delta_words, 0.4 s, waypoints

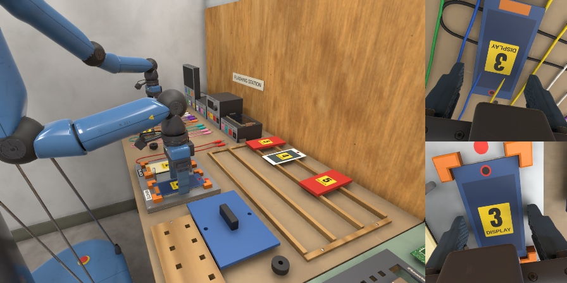R -103 385 575, 0 100 0, 41 0 -91, 76. L -327 380 1299, 0 100 0, 61 0 -79, 78. Base. Camera 405, -1 42 91, 100 2 0

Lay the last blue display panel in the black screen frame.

R up 25 near 23 cw 4 B500500500
